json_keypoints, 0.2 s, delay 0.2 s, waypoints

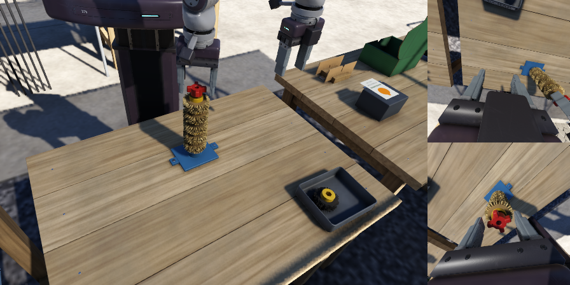R 309 199 1011, 0 -1 -100, -8 -100 1, 66. L 263 439 1056, 1 1 -100, 49 -87 0, 60. Base. Camera 900 192 1414, -70 7 -71, 3 100 7
{"right": {"points": [308.7, 199.5, 1131.1, 312.1, 241.7, 1010.8, 305.0, 156.1, 1011.3]}, "left": {"points": [262.8, 437.8, 1175.6, 282.7, 403.7, 1055.5, 244.1, 473.3, 1055.7]}, "base": [0.0, 0.0, 0.000]}

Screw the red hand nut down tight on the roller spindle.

{"right": {"points": [307.4, 199.7, 1130.0, 305.1, 242.0, 1009.8, 310.2, 156.2, 1010.3]}, "left": {"points": [262.6, 438.4, 1175.4, 282.5, 403.8, 1055.4, 243.9, 473.3, 1055.3]}, "base": [-0.4, 0.1, 0.001]}
